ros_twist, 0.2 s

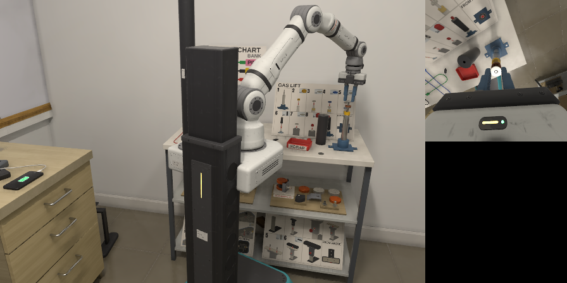R 661 -207 246, 0 1 -100, -1 -100 -1, 23. Base. Camera -992 -608 606, 76 55 -34, 58 -81 0

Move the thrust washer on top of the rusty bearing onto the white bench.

twist: {linear: {x: -0.002, y: -0.001, z: 0.046}, angular: {x: 0.00, y: 0.00, z: 0.00}}
gripper: {position: 0.000}
cmd_vel: {linear: {x: 0.000, y: 0.000}, angular: {z: 0.00}}
